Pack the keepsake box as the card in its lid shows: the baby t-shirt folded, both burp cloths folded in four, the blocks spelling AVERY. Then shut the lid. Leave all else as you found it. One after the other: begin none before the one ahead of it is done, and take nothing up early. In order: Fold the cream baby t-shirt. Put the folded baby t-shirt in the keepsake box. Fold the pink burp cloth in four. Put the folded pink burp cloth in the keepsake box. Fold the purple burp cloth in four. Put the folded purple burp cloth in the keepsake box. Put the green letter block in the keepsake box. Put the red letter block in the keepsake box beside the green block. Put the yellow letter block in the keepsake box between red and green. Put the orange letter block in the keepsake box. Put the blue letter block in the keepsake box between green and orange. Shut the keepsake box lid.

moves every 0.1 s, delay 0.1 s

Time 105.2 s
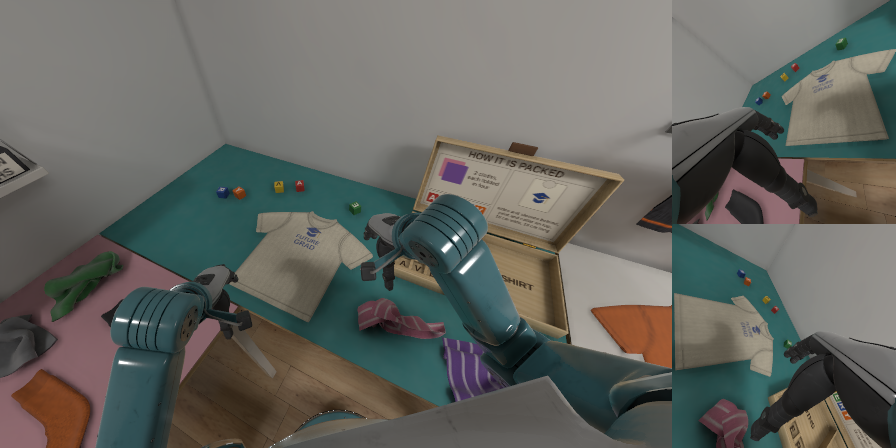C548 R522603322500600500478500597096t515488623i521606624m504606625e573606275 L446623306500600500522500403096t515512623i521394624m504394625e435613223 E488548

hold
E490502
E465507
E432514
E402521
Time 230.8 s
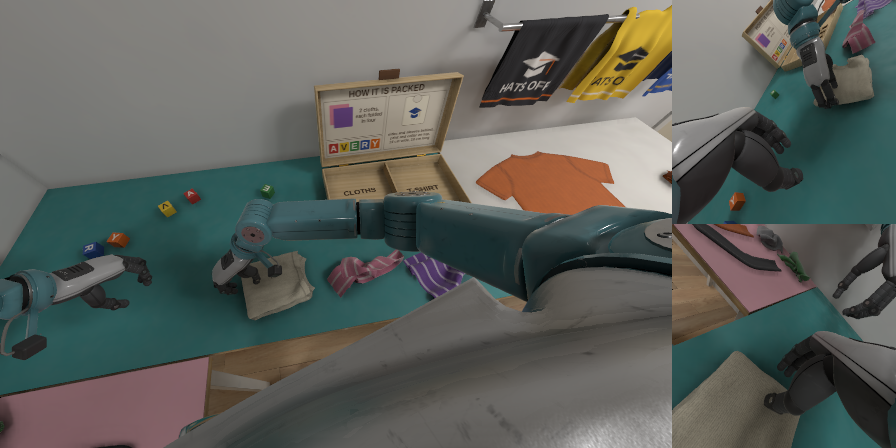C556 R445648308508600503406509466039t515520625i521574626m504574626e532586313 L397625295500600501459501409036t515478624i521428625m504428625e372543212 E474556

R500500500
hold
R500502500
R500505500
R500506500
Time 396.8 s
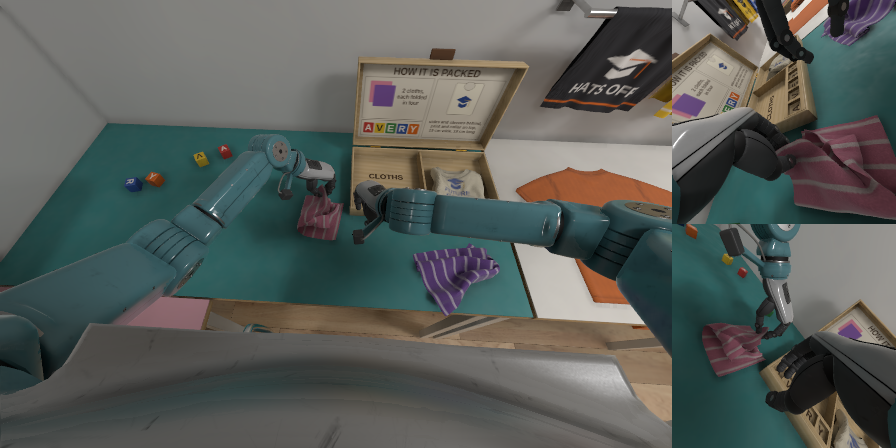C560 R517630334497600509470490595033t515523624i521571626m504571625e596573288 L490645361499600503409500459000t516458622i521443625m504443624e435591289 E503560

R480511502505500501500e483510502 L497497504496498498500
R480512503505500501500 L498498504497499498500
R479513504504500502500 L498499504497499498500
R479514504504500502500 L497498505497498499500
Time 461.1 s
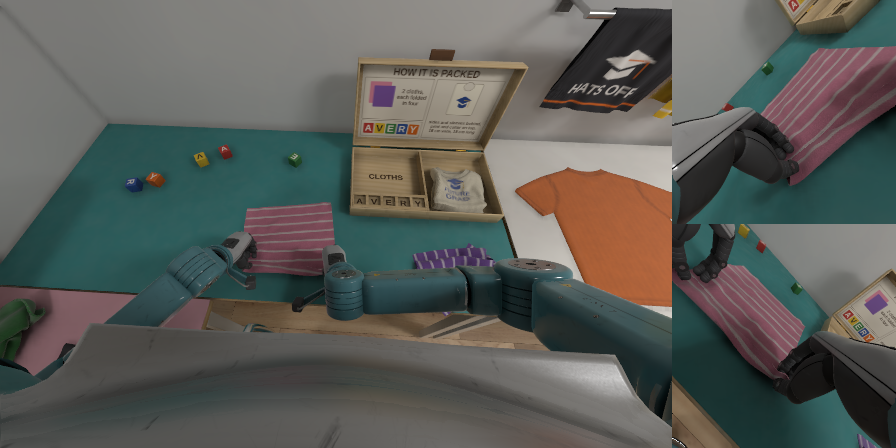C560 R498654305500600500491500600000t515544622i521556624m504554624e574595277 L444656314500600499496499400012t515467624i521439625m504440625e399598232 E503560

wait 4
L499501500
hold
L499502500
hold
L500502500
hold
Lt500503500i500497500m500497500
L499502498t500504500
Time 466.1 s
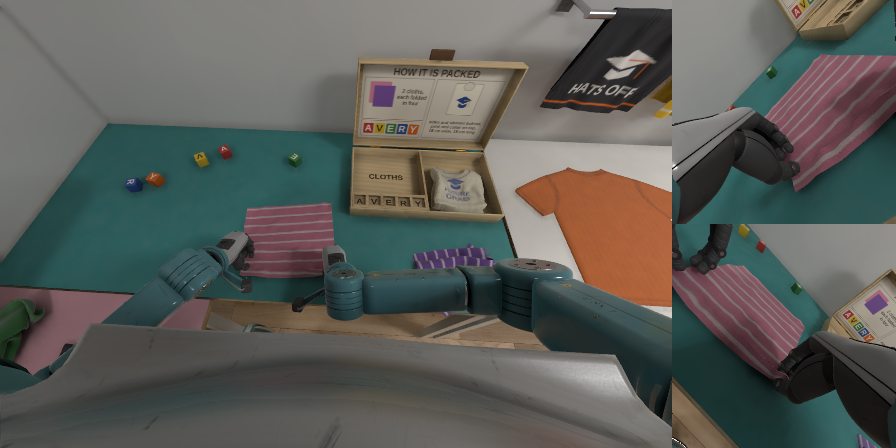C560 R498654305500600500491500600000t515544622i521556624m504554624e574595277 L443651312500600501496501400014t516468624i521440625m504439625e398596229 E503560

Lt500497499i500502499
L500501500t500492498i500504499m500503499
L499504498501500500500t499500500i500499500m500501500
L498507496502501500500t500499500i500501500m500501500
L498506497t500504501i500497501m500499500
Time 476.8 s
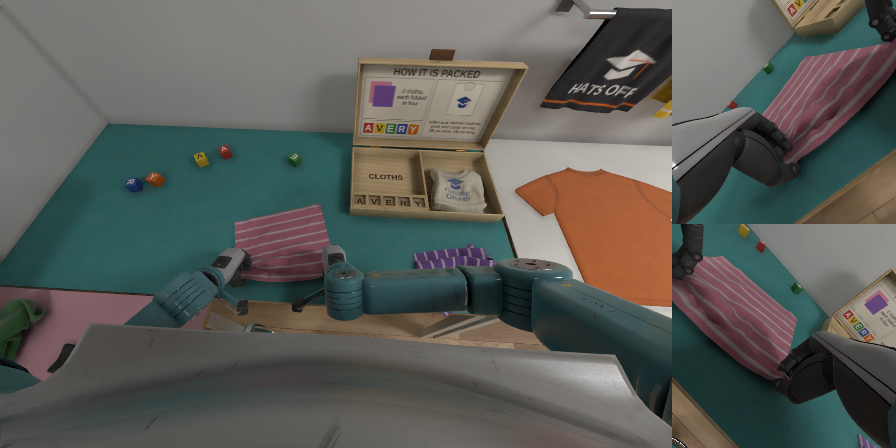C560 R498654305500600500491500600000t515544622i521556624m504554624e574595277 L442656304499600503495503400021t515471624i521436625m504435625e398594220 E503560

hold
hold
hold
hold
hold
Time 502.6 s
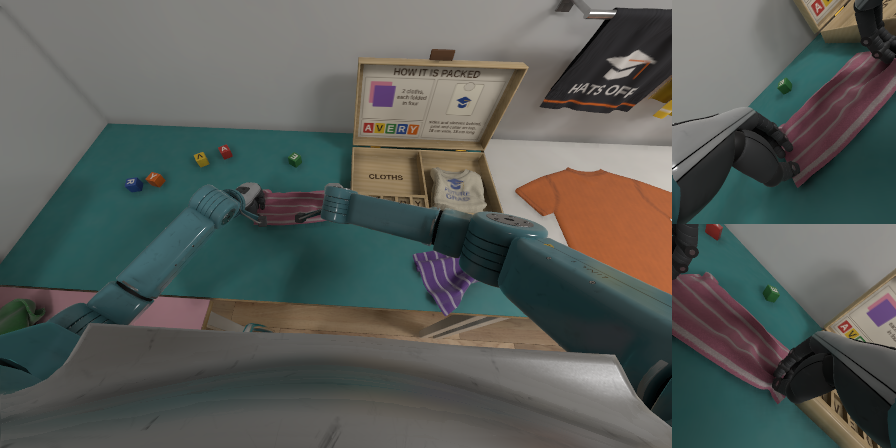C560 R498653351500600502499498600000t516543622i522556624m504555623e560583291 L445651349500600505495505400019t515470624i521436625m504436625e408600258 E503560

Ri499491497 Li500499500m500499500
hold
hold
Rt501510496 L501505501501500499500t500499500
L502508502502499499500i500501500m500501500
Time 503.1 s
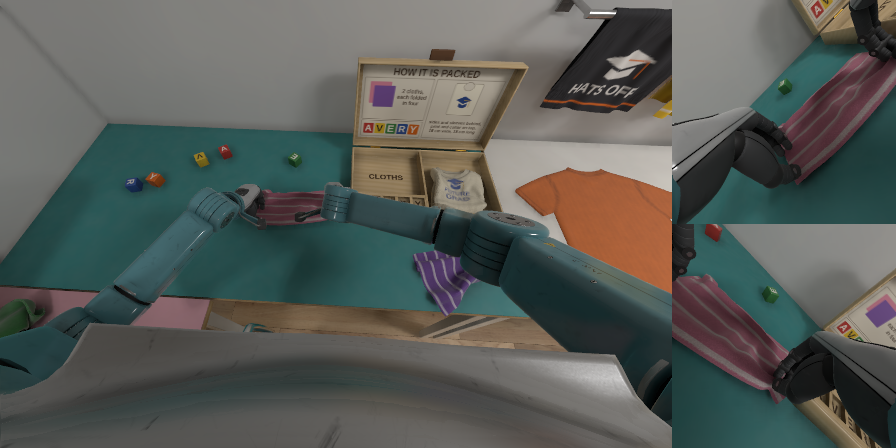C560 R498652350500600502499498600000t516543622i521556624m504554624e560583291 L445651348500600506495506400025t515473624i521433625m504433625e408600257 E503560

L501506501
Rm500498499
hold
hold
L500501500
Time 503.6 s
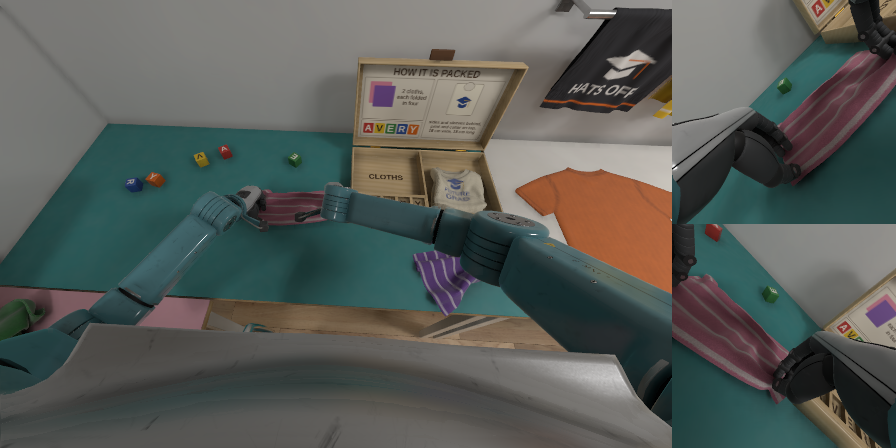C560 R498652350500600502499498600000t516543622i521556624m504554623e560583291 L446653348501600508496508400023t515472624i521434625m504434625e409601256 E503560

L500504501
L500506501
L500505500
L500506500
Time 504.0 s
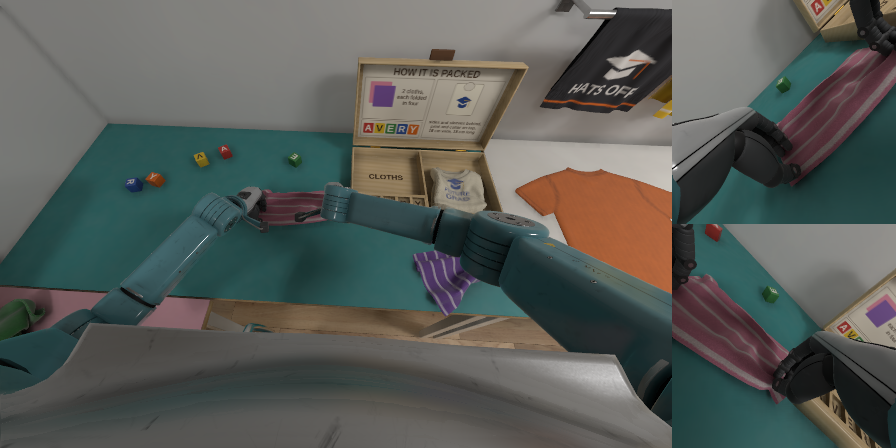C560 R498652350500600502499498600000t516543622i521556624m504554623e560583291 L445654349501600508496508400023t515472624i521434625m504434625e410601256 E503560

L500506500
L500500500t500501500
hold
hold
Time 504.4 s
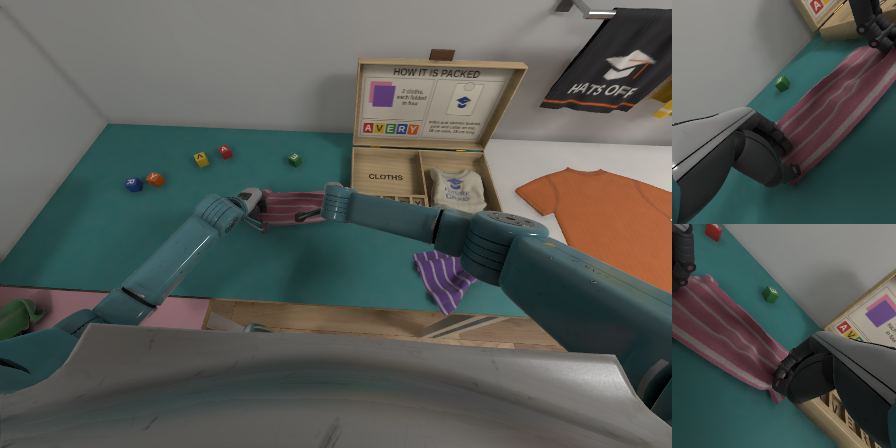C560 R498652351500600502499498600000t516543622i521556624m504554623e560583291 L445655349501600508496508400023t515472624i521434625m504434625e410601256 E503560

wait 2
Lt500501501
hold
L500501500
L500502500
hold
L500503500
hold
Lt500499500i500501500m500501500
Lt500495499i500503500
Lt501489497i500506498m500503499
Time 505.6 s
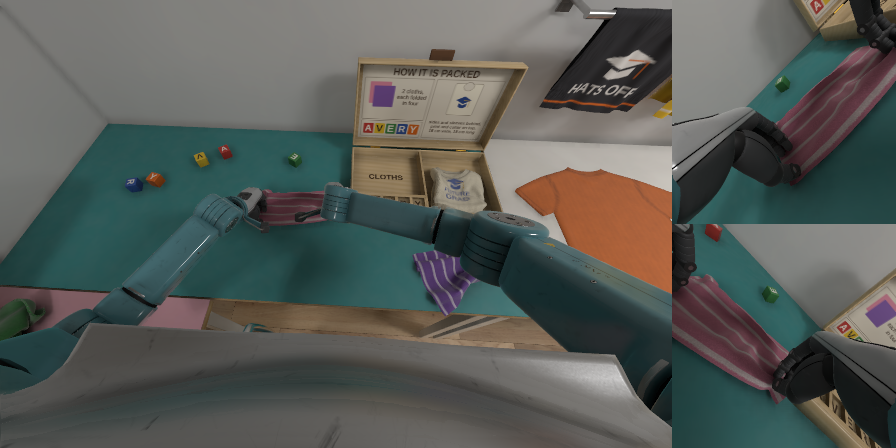C560 R498652351500600502499498600000t516543622i521556624m504554623e560583291 L445655349501600508496508400022t515472625i521435625m504434625e410601257 E503560

Lt501484495i499509497m500505498
Lt501488497
L500501500t501491497i500506499m500504499
L500501500t501495498i500504499
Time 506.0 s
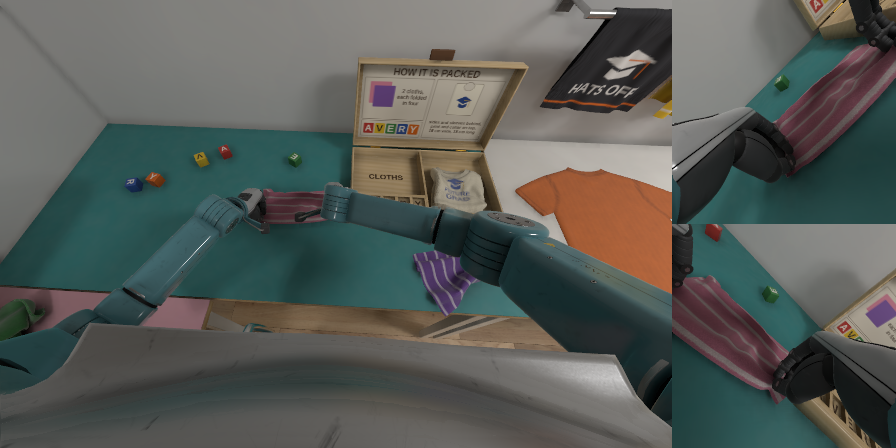C560 R498652350500600502499498600000t516543622i521556624m504554623e560583291 L446656349501600508496508400002t516457621i520443623m504439624e410601256 E503560

L500502500t500495498m500503499
Lt500497499i500503499
L500502500t500499500i500502500m500502500
L500503500t500500501i500501500
Lt500502502i500499501m500501501
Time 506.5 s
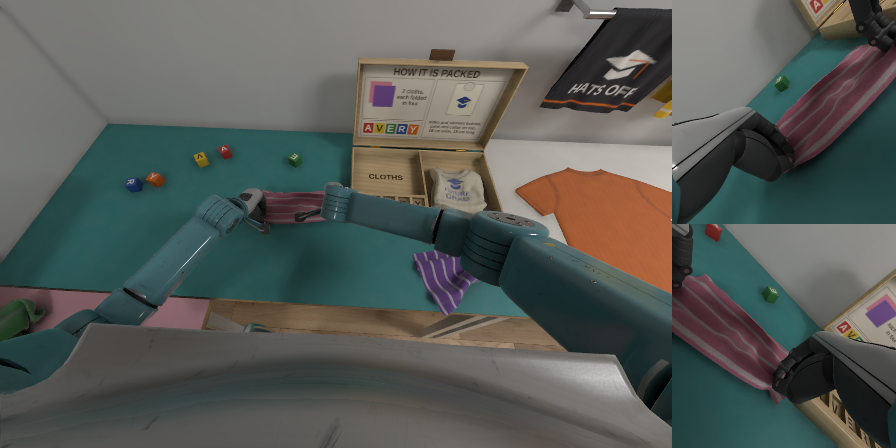C560 R498652351500600502499498600000t516543622i521556624m504554623e560583291 L446656349501600508496508400000t516456620i521445623m504440624e410601256 E503560

Lt499503502
Lt500497499i500503499m500502500
L499503499t500493497i500506498m500503499
Lt501492497i500506498m500504499
hold
L500503499i499505498
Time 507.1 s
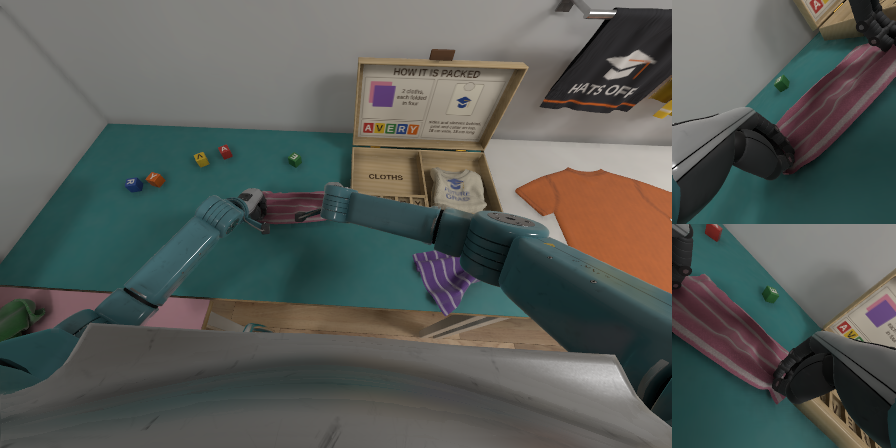C560 R498652350500600502499498600000t516543622i521556624m504554623e560583291 L446656349501600509496509400000t516455621i521446623m504444623e410602256 E503560

hold
hold
Li500506498
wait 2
Lt501493498
L500504499
hold
Lm500502500
Li499507498
L499502499t501493497
L499499499m501503500
L499496499t502492497
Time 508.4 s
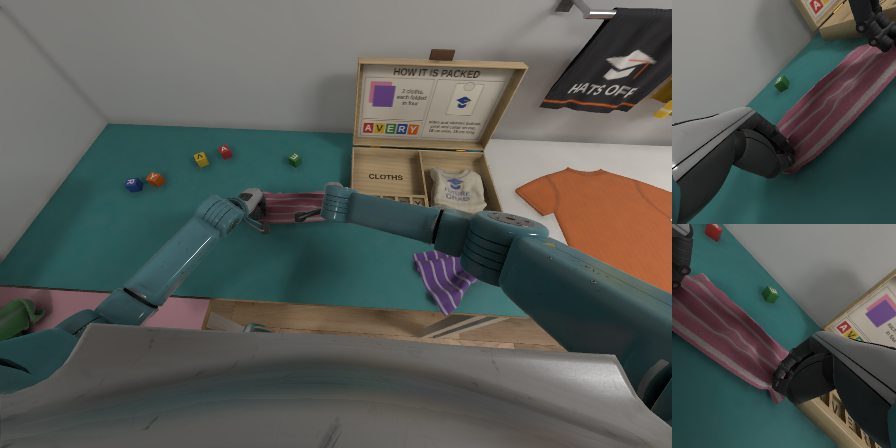C560 R498652350500600502499498600000t516543622i521556624m504554623e560583291 L446656349501600508496508400000t515454621i520446624m504445624e410601256 E503560

L500492500i500508497m500502499
L500491500t502492497m500502499
L500492500
L500495500t500505503i500500501m500500502
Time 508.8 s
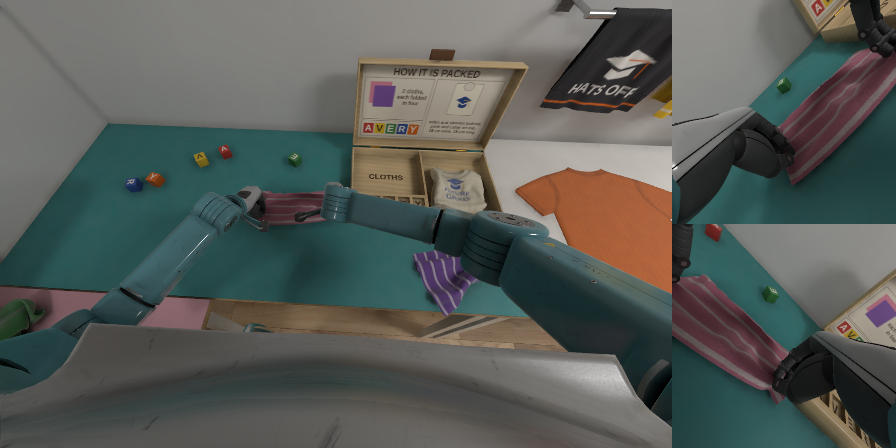C560 R498652350500600502499498600000t516543622i521556624m504554623e560583291 L445653349501600508496508400000t515454621i521446624m504447623e410601256 E503560

Lt500504503i500501501m500502502
Lt500502503i500502501
L500500500t500506501i500498500m500496500
L500498499499500500500t501510500i500493500m500491500
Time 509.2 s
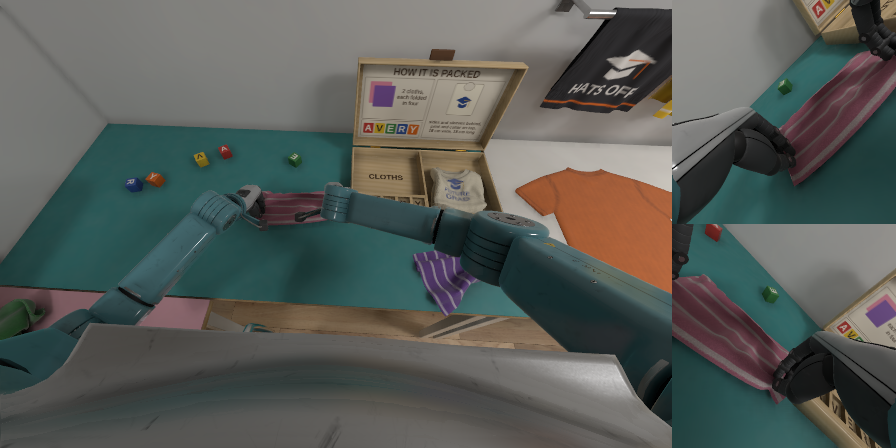C560 R498652350500600502499498600000t516543622i521556624m504554623e560583291 L446652349501600508496508400000t515458625i521446626m504448626e409601256 E503560

L500496498497501501500t501502500i500500499m500498500
L500496497t500505500i500496500m500496500
L500499497499500500500
L500503498499500500500t500508500i500492501m500492500
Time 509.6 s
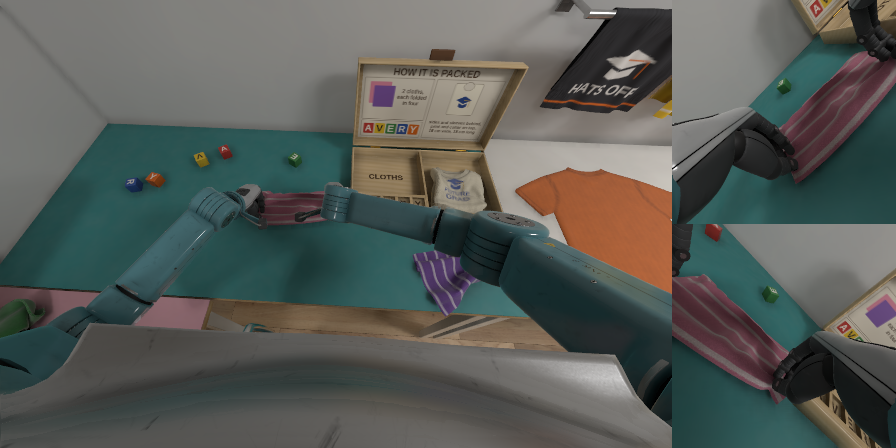C560 R498652350500600502499498600000t516543622i521556624m504554623e560583291 L445651347500600505495505400007t515464625i521442625m504442625e409600257 E503560

L500505500498500500500t500513500i500488500m500488500
L501505501t500513500i500488500m500488500
L500503500
L500501500m500496500
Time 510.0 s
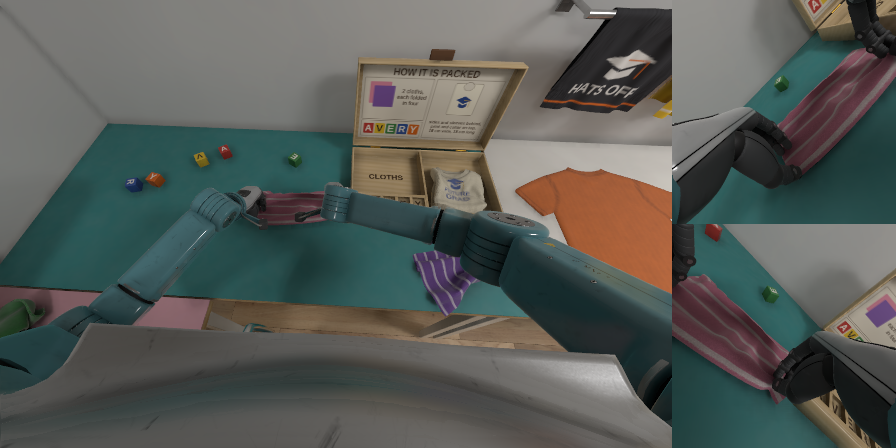C560 R498652350500600502499498600000t516543622i521556624m504554623e560583291 L446653347500600503495503400032t515477625i521430625m504430625e409601257 E503560

hold
hold
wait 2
L500502500
L500505500
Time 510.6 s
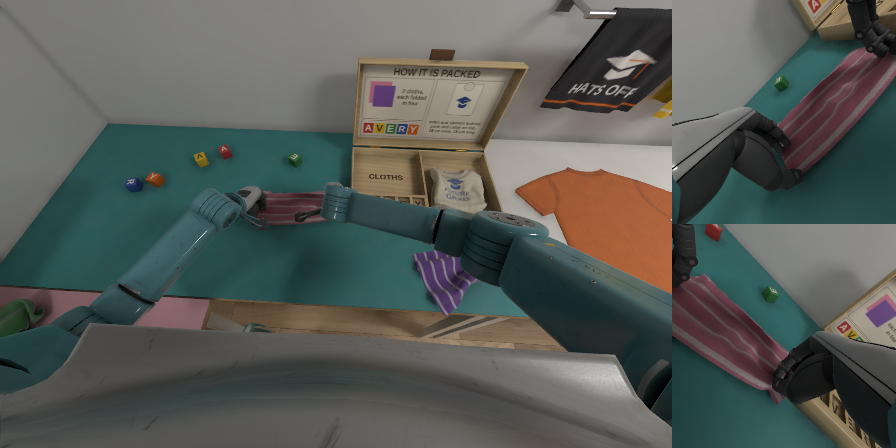C560 R498652350500600502499498600000t516543622i521556624m504554623e560583291 L446653347500600504495504400037t515479625i521428625m504428625e409601257 E503560

L500506500
L500506500
L500506500
L500506500
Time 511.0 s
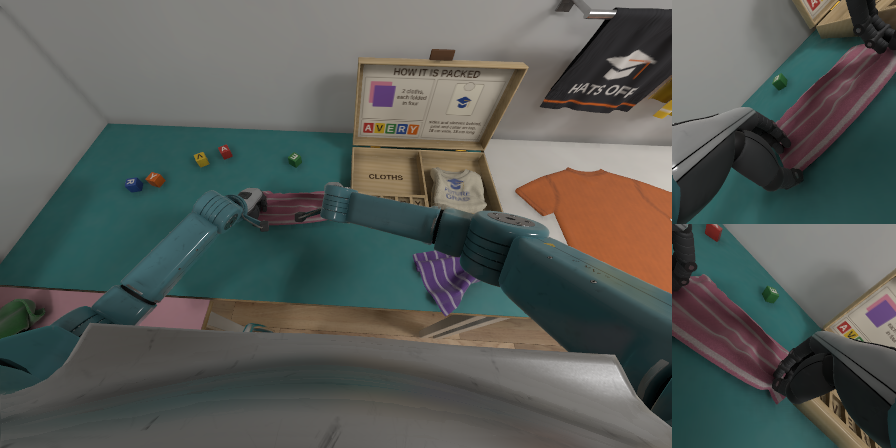C560 R498652350500600502499498600000t516543622i521556624m504554623e560583291 L446655347500600503495503400037t515479625i521428625m504428625e410601257 E503560

L500500500
Lt501499500
hold
hold
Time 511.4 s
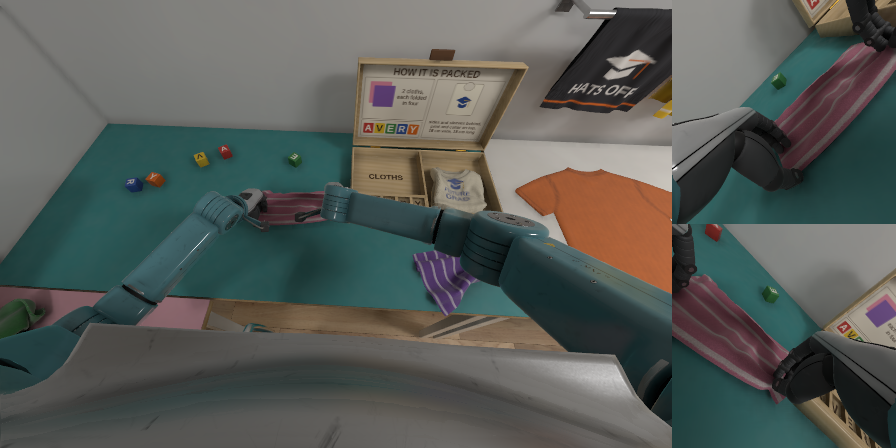C560 R498652350500600502499498600000t516543622i521556624m504554623e560583291 L446655347500600503495503400037t515479625i521428625m504428625e410601257 E503560

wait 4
L500501500
L500502500
hold
hold
Lt500498500i500501500m500501500
L500502499t500497500i500502500
L499502497t500490498i500506499m500503499
L499502497t501484496i500510498m500505499
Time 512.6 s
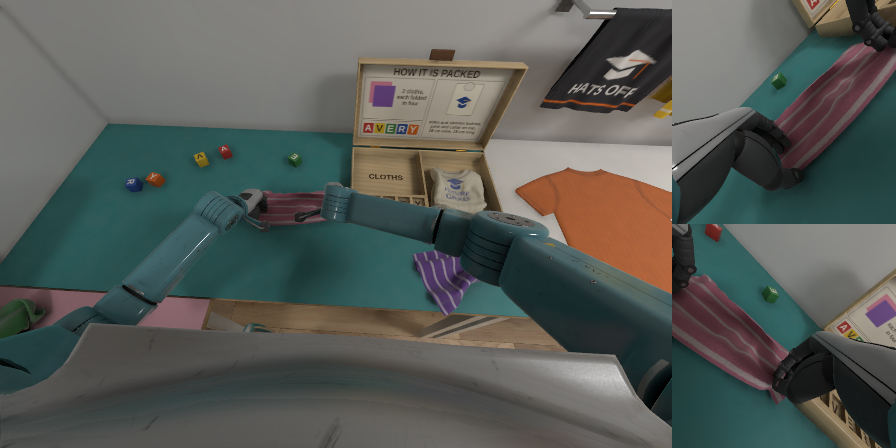C560 R498652351500600502499498600000t516543622i521556624m504554623e560583291 L446656347500600503495503400034t515478625i521429625m504428625e410601257 E503560

L499502497t501482496i500511498m500506499
L500501497m500505499
L500501496t501492498i499506498m500504499
L499502497t500495499i499505499m500504500
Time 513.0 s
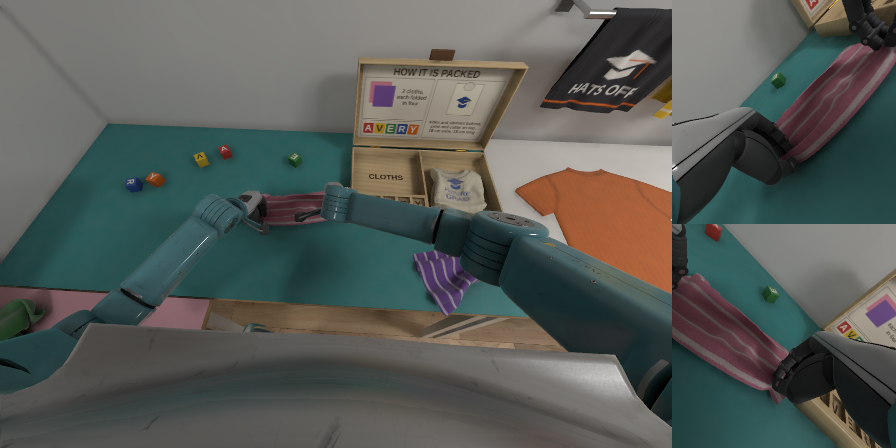C560 R498652350500600502499498600000t516543622i521556624m504554623e560583291 L446656346500600504495504400008t516460621i521440623m504435624e410601256 E503560

L499502497t500496499m500504500
L500501497t500496499
L500502496t500495499i500504499m500503500
Li500505499m500504500
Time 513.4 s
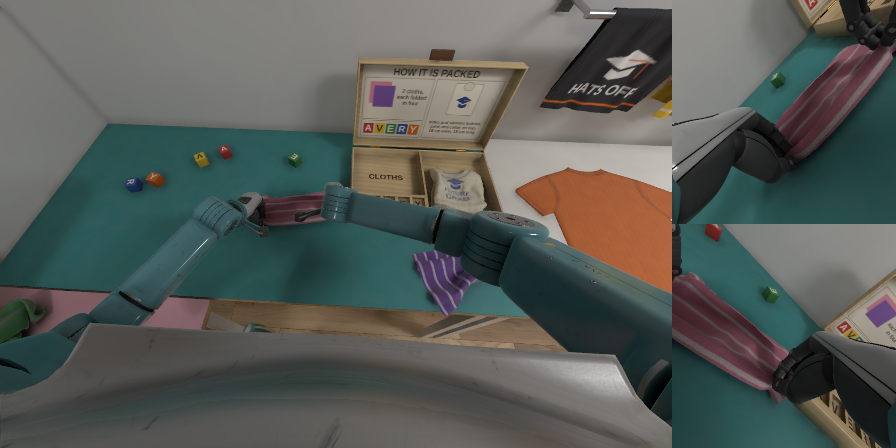C560 R498652350500600502499498600000t516543622i521556624m504554623e560583291 L445656345500600504495504400004t516458621i520442623m504438624e409601255 E503560

L499502496t500495499
L499503496t500494498i500506498m500504499
L500503497t501493498i500507498m500504499
L500503498
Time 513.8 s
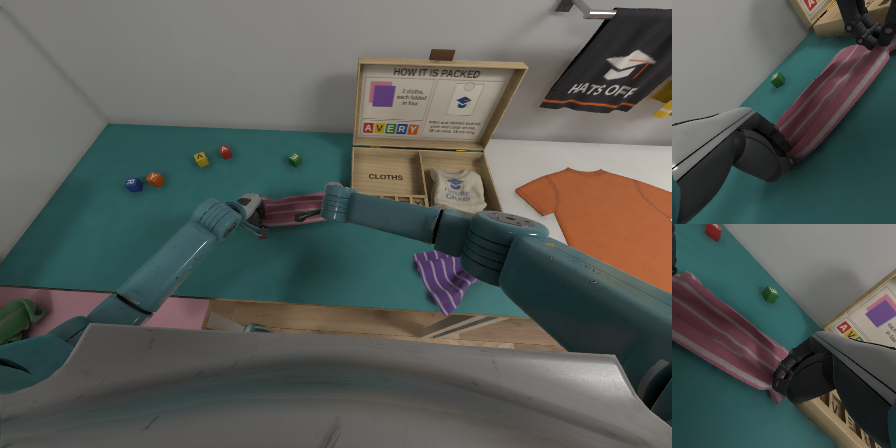C560 R498652351500600502499498600000t516543622i521556624m504554623e560583291 L445656344500600504495504400003t516458621i520442624m504439624e409601254 E503560

Lm500504499
Lt500492497i500507498m500504499
hold
L500502499
Li500508497
hold
Lt500491497m500503499
hold
L500501499
L500498499
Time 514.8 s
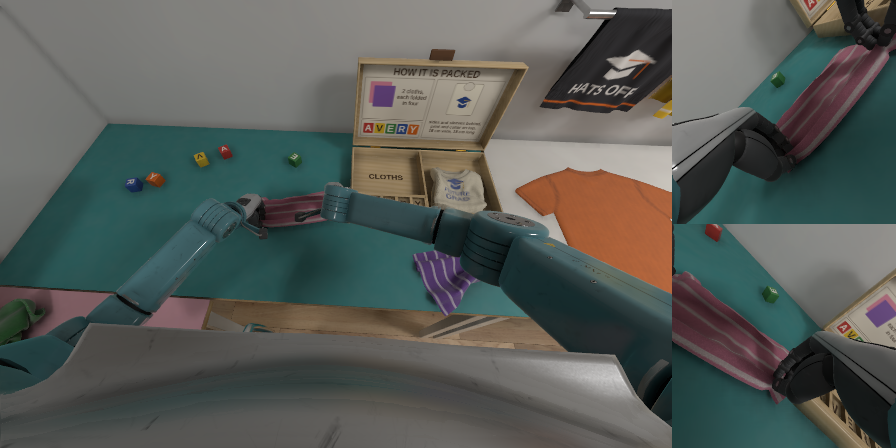C560 R498652350500600502499498600000t516543622i521556624m504554623e560583291 L445656344500600504495504400001t517458622i521443624m504442624e409601254 E503560

L500494499
L501491500
L501491501
L500492501
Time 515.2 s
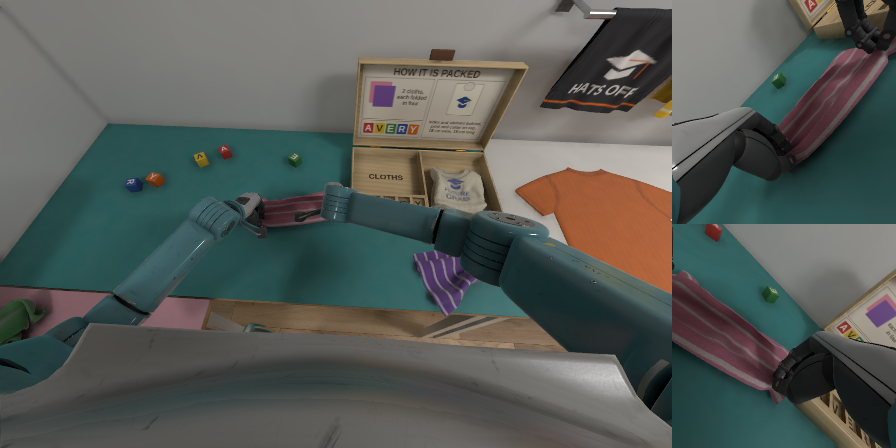C560 R498652350500600502499498600000t516543622i521556624m504554623e560583291 L445654343500600503495503400000t517458622i521443624m504442624e408601254 E503560

L500495500
hold
L500500500
hold
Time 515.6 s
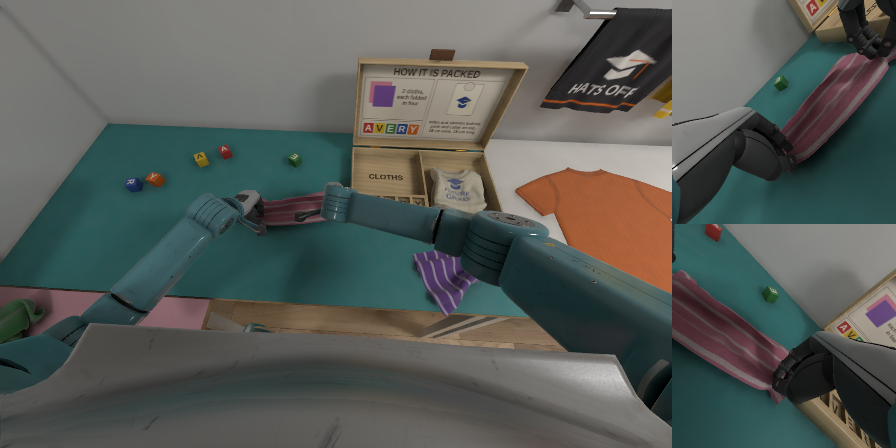C560 R498652350500600502499498600000t516543622i521556624m504554623e560583291 L445651343500600504495504400000t517458622i521443624m504442624e408601254 E503560

hold
R500495501 L500495503
R500488502 L500489506
R500484504501501500500 L499485508
R500484504 L500484509
